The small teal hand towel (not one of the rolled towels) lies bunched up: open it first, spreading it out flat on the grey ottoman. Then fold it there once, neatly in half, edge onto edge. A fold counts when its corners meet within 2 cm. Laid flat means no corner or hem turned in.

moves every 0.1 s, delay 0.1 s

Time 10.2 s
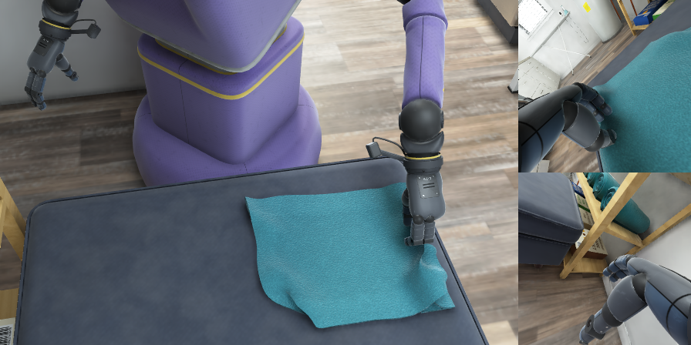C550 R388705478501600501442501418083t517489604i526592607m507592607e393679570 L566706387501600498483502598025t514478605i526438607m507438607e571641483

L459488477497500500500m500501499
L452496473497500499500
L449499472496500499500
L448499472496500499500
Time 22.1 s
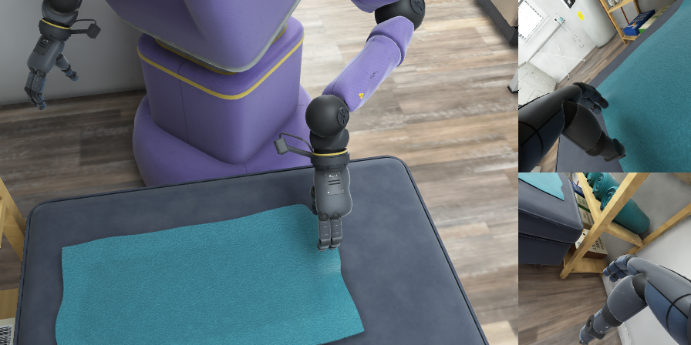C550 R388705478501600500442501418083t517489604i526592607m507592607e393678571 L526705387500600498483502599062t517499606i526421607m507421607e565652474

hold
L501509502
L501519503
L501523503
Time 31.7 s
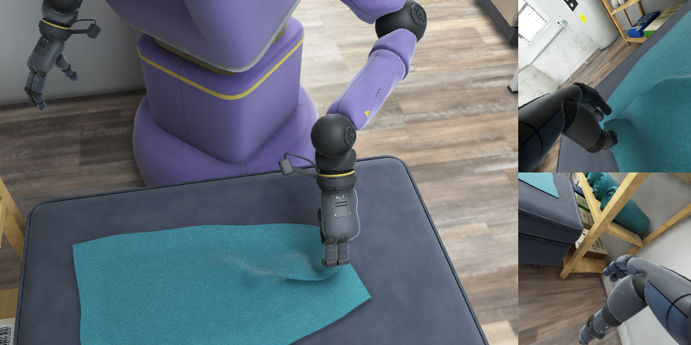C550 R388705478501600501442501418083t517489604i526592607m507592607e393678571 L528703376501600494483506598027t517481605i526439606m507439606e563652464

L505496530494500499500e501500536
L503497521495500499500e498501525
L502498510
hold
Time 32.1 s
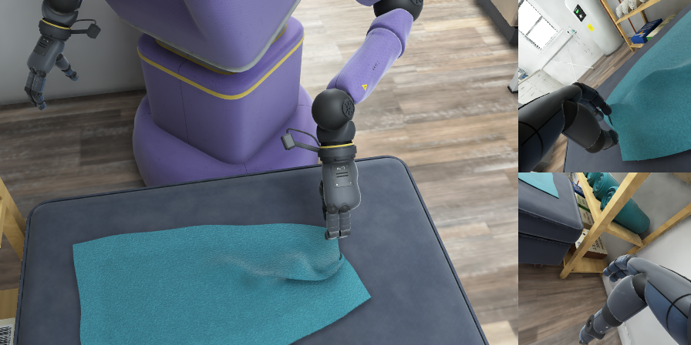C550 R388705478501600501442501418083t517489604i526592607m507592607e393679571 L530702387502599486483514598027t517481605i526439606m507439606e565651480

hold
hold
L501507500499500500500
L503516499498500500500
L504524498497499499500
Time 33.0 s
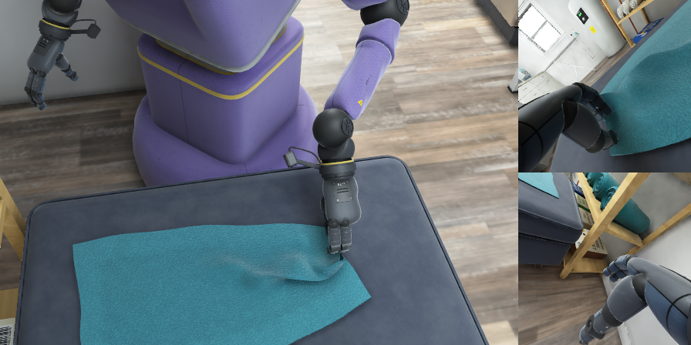C550 R388705478501600501442501418083t517489604i526592607m507592607e393679571 L532714386503598481483519597027t517481605i526439606m507439606e559657483

L506504519
L508503526t500498500i500503499m500502500e502493522
L509502530t499497500i500506499m500503500e502491526
L509501532e500490528
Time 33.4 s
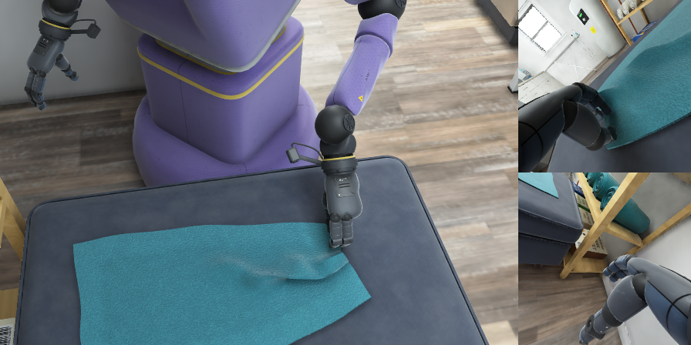C550 R387705478501600501442501418083t517489604i526592607m507592607e393679571 L534716391503598481484520597019t519474604i526439606m507439606e559656489

L509500531t498502501m500502500e498490529
L508500526e498491523
L506500520t498512503i500496501m500496501e499493515
L504500512t498514503e499496510
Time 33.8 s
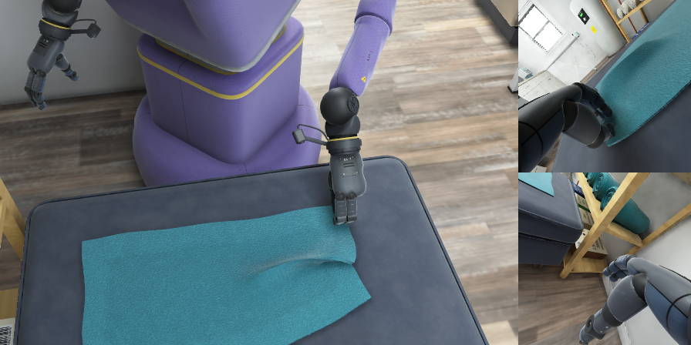C550 R388705478501600500442501418083t517489604i526592607m507592607e393679571 L537716403503598481484520597011t519470603i526443606m507443606e559652500

Lt497516503e499499504
Lt497516502
Lt497516501
Lt497516501
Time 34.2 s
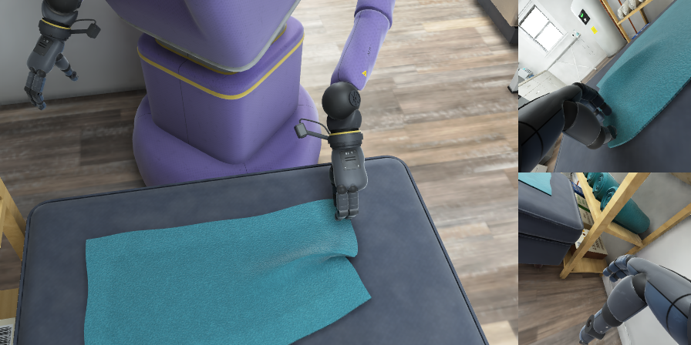C550 R387705478501600500442501418083t517489604i526592607m507592607e393678571 L537715405503598480484520597020t518475605i526439607m507439607e559651503

Lt497516501
Lt497515501
Lt497515501
L502503504
L502502504
L502495504
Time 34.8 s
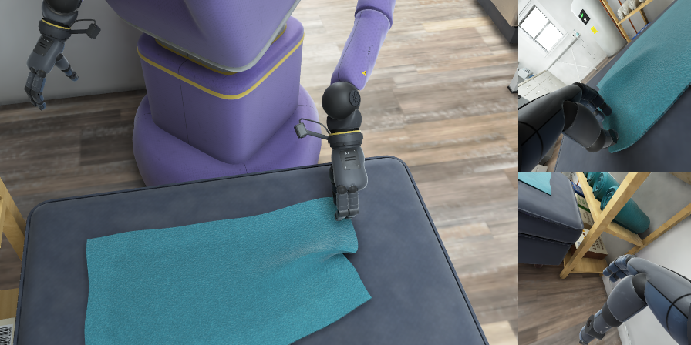C550 R387705478501600500442501418083t517489604i526592607m507592607e393678571 L537715405503598480484520597025t517480605i526439607m507439607e559651503

L502485502t498513500
L501474497e512487496
L501468491t501496500e516485488
L502476475t502490500e517492471
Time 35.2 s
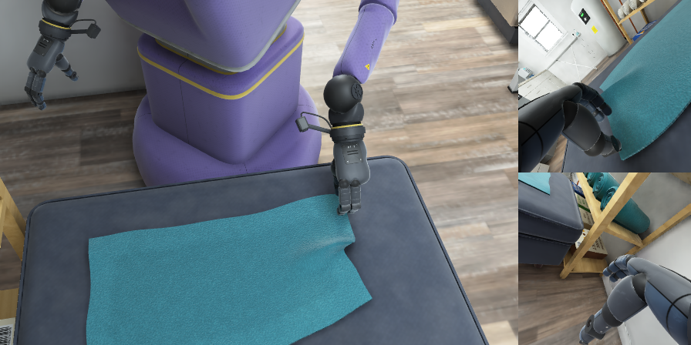C550 R388705478501600500442501418083t517489604i526592607m507592607e393678571 L538709405503598481483519597038t515492606i526439607m507439607e562647502

L503488457501500500500t502489500e515501452
L504494445502499500500
L505496442502500501500
L505497442502500501500t500498500
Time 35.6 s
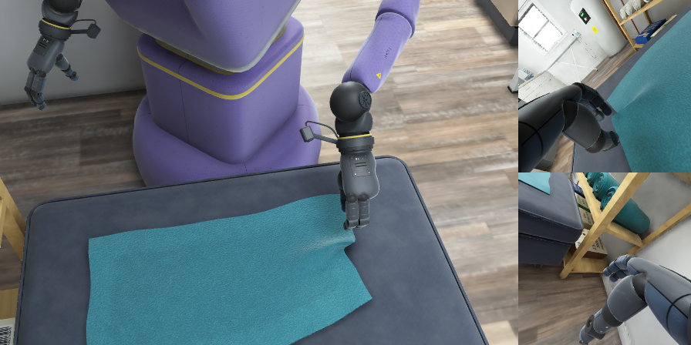C550 R387705478501600501442501418083t517489604i526592607m507592607e393679571 L539703389503598483483518597028t516483606i526439607m507439607e568646485

L505497443
L504500448501500500500
L504506456501500500500
L503517471
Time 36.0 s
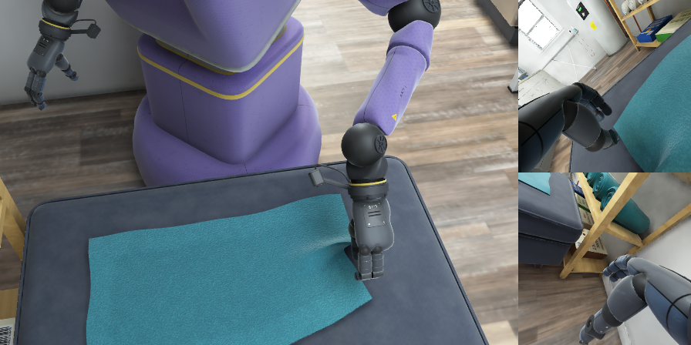C550 R388705478501600500442501418083t517489604i526592607m507592607e393679571 L541703364502599486483515597026t517481606i526439607m507439607e568645460

L501526486e487510483
L500526496
L500519499
L503511496
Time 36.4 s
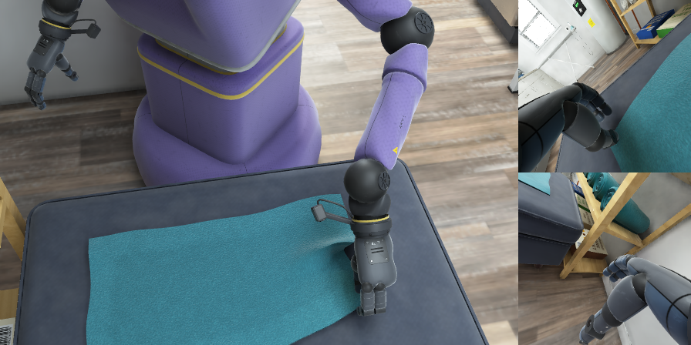C550 R388705478501600500442501418083t517489604i526592607m507592607e393678571 L542713355502599486483514597026t517481606i526439607m507439607e563648452

L506504490
L511504484
L515505478t500492499
L517505476t500490499
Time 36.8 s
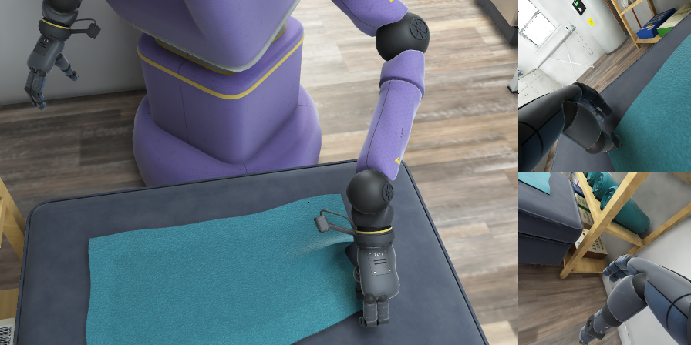C550 R387705478501600500442501418083t517489604i526592607m507592607e393678571 L544715351502599486483514598034t517488606i526439607m507439607e561648447

L517505477t499487499
L516504480t499486498
L513504485t499485498
L508504492t498486498
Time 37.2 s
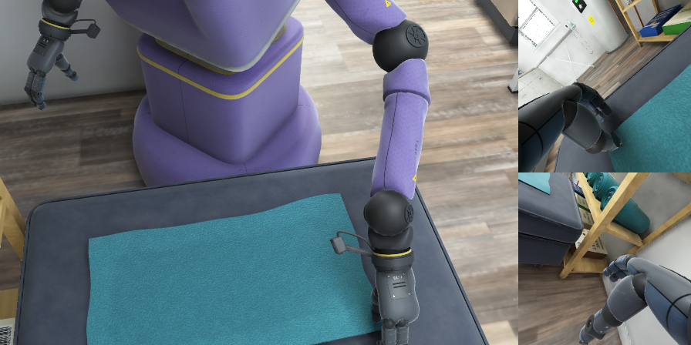C550 R387705478501600500442501418083t517489604i526592607m507592607e393678571 L550715341502599487482513598032t518486606i526439607m507439607e558646438

Lt498488498
Lt498490498
L501502501
Lt498495499
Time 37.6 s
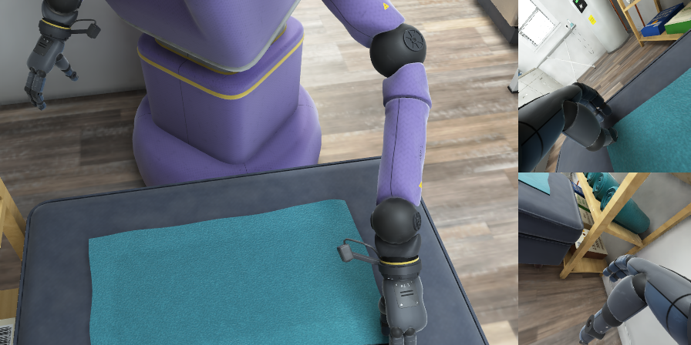C550 R388705478501600500442501418083t517489604i526592607m507592607e393678571 L552715339502599486482514597022t517477605i526439607m507439607e556646436

Lt498497500
L499498501t498508501i500491500m500491500
L498491502t498522501i500482500m500482500
L490484503t499526501
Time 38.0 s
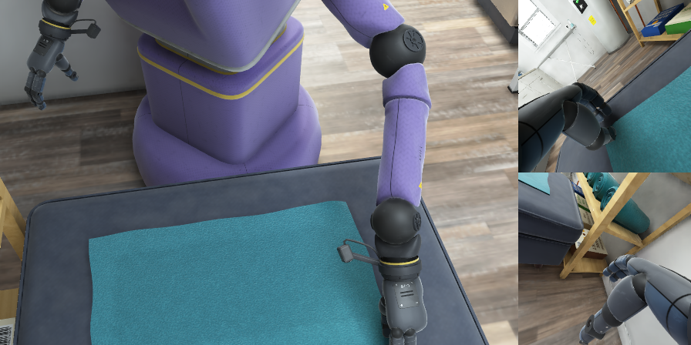C550 R388705478501600500442501418083t517489604i526592607m507592607e393678571 L551715339502599486482514597022t516475605i526438607m507438607e556646436

L475479505501500500500t500523499
L460481507t501509500
L448489508501500500500t502501500
L442495508501500500500t501498500e484517496
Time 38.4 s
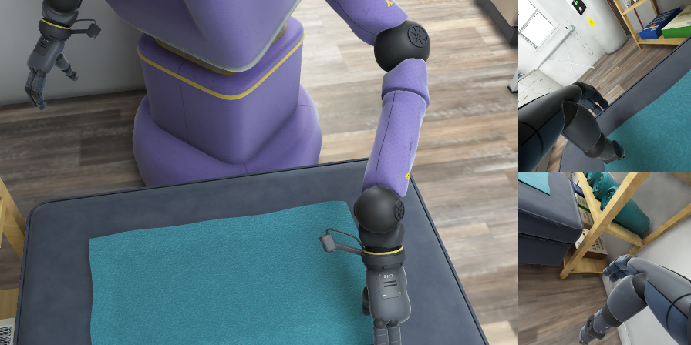C550 R388705478501600500442501418083t517489604i526592607m507592607e393678571 L542709340502599487483513598064t515501605i526422607m507422607e558645438

L439496509502501500500
L440496509502501501500
L440496509502500501500
L439496509
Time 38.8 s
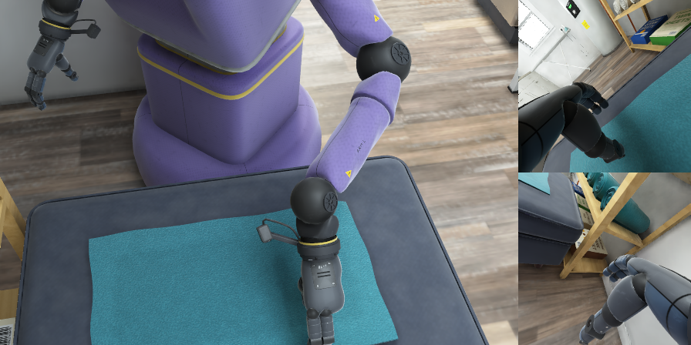C550 R388705478501600501442501418083t517489604i526592607m507592607e393679571 L516707344502599490483511598062t516499605i526422607m507422607e550653436

L440496509502500500500
L440496509
L441496508501500501500
L440497508502500501500
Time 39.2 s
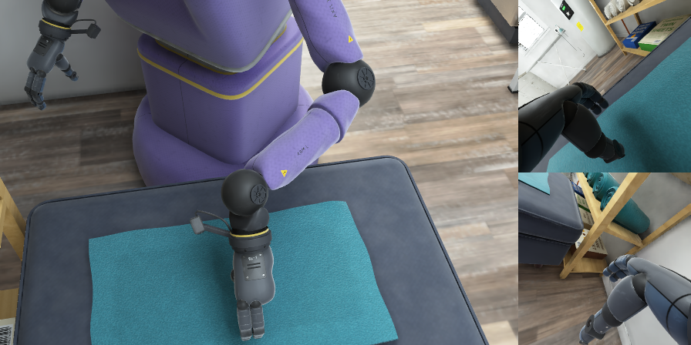C550 R388705478501600501442501418083t517489604i526592607m507592607e393679571 L490707347502600492483508598062t516499605i526422607m507422607e535661432

L440497509e456508489
L441496509502500500500
L441496509
L440497509502501501500
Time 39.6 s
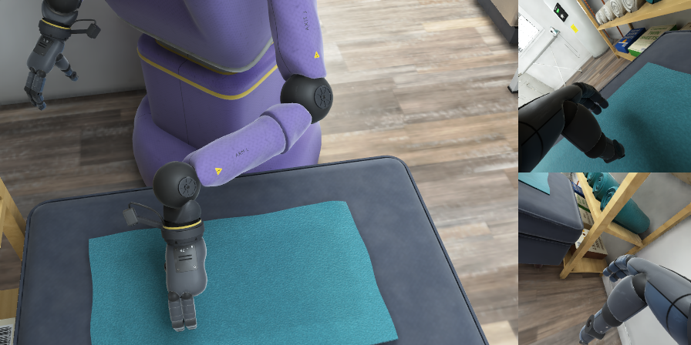C550 R388705478501600500442501418083t517489604i526592607m507592607e393679571 L464706351501600495482505598062t516499605i526422607m507422607e516665428

L441497509
L448496508501500500500
L461497506501500500500
L475497504
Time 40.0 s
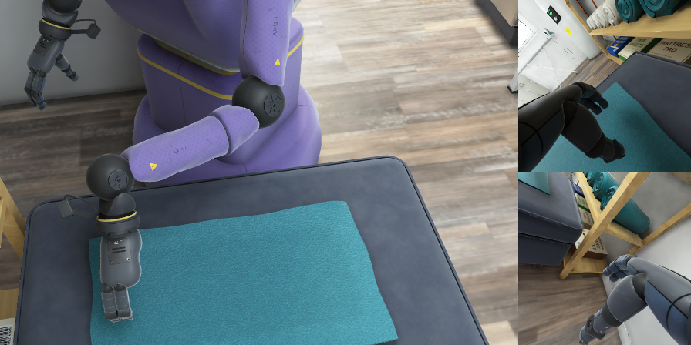C550 R387705478501600500442501418083t517489604i526592607m507592607e393679571 L440705354501600497483503598062t516499605i526422607m507422607e496665427

L489498502
hold
hold
hold
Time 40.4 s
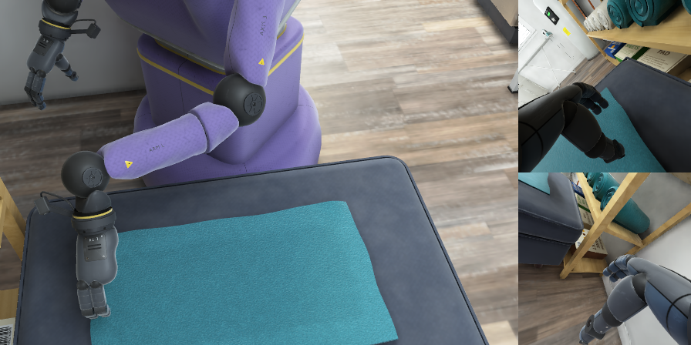C550 R387705478501600500442501418083t517489604i526592607m507592607e393679571 L433705355500600498483502599062t516499605i526422607m507422607e490664426

hold
hold
L502499500
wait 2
L501498501
hold
L501502500
L502511500
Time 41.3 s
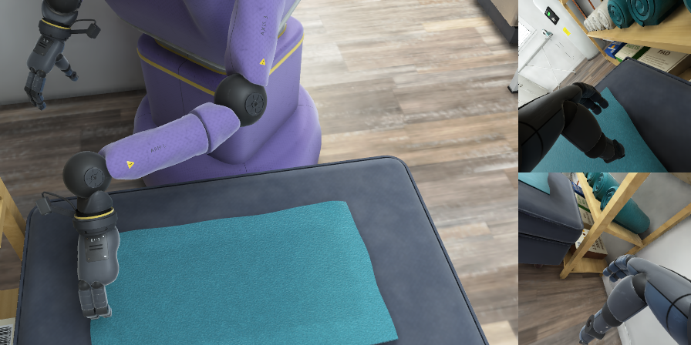C550 R387705478501600500442501418083t517489604i526592607m507592607e393679571 L433705355500600498483502599062t516499605i526422607m507422607e490664426

L502519500
L502523500
L501522501
L501516501
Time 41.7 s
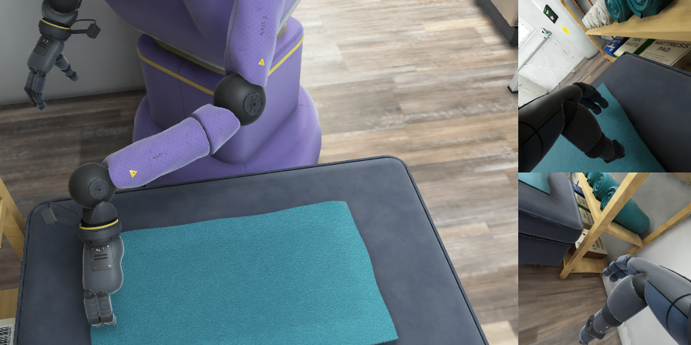C550 R387705478501600500442501418083t517489604i526592607m507592607e393679571 L434712354501600498483502599062t516499605i526422607m507422607e490665427

L501508501
L501505501
Li500499500m500499500
L501505502t501498501
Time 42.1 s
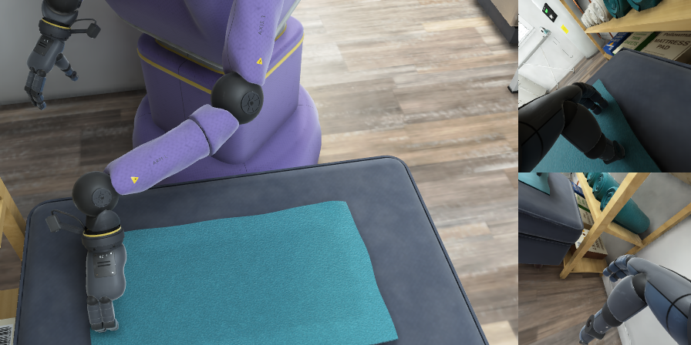C550 R388705478501600500442501418083t517489604i526592607m507592607e393678571 L434716354500600498483502598063t516500605i526422607m507422607e489665428

Lt502498501
Lt501493501i500505500m500505500
L501504502t501494500
L501503502t501495500
Lt501497500i500505500m500505500
Lt501499501i500505500m500505500
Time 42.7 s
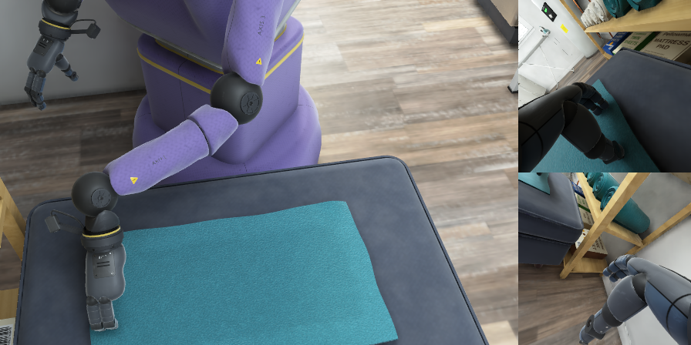C550 R387705478501600500442501418083t517489604i526592607m507592607e393679571 L434716354500600498483502599059t515500605i526425607m507425607e488665428

Li500505500m500505500
Li500505500m500505500
Lt502500500i500505500m500505500
Li500505500m500505500
Li500505500m500505500
Li500505500m500505500
Li500505500m500505500
Li500505500m500505500
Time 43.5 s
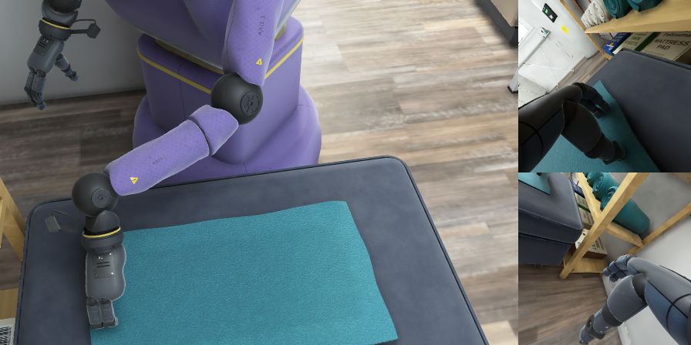C550 R387705478501600500442501418083t517489604i526592607m507592607e393679571 L434716354500600497483503599054t515501605i526432607m507432607e489665428

Li500506500m500506500
Lt501500500
Li500506499m500501499
Li500506499
L501503503
L501502503
L501501503m500499500
Le501498498
L501500503
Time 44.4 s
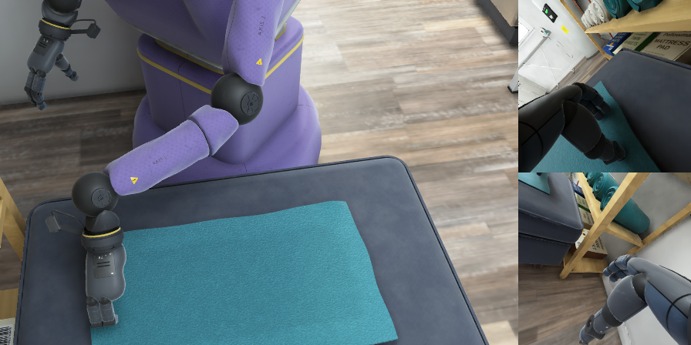C550 R387705478501600500442501418083t517489604i526592607m507592607e393679571 L434716354500600497483503599050t516501605i526436607m507436607e489665428

Lt501496501i500501500m500501500
Lt501489501i500506499m500503500
L501499502t501482500i500511497m500506499
Lt502478499i500513496m500507498
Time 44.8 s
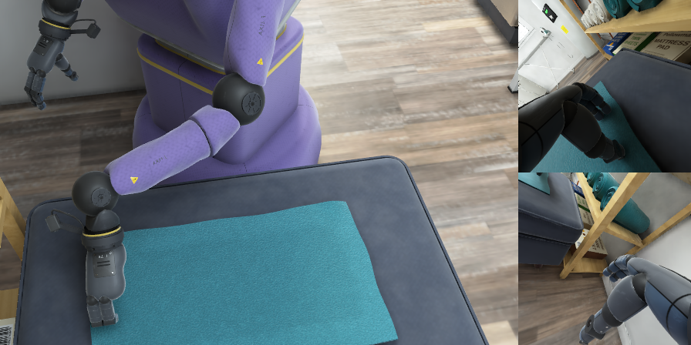C550 R387705478501600500442501418083t517489604i526592607m507592607e393679571 L434716354500600498483502599047t516499606i526436607m507436607e489665427

Lt502480498i500512496m500506498
L501499501t501482497i500512497m500507499
L501498500t501485497i500512497m500506500
Lt500501501i500496503m500497503
